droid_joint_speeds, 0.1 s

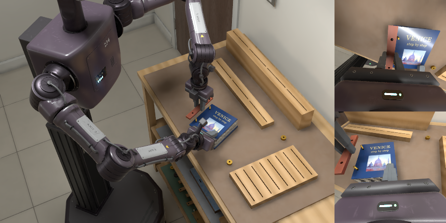R joints 65 17 -114 80 3 -1 -111, 482 157 75, 25 82 -52, 96 -29 0, 0. L joints 90 58 -116 116 -66 -12 38, 382 248 106, 0 0 -100, 96 -30 0, 21. Torso joints 838. Base. Camera 874 -925 1498, -32 59 -74, 90 42 -6

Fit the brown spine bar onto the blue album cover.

[0.00, 0.00, 0.00, 0.00, 0.00, 0.00, 0.00, 1.00, -0.03, -0.11, 0.03, -0.14, 0.01, 0.05, -0.02, 0.85, 0.000, 0.000, 0.000, 0.00]
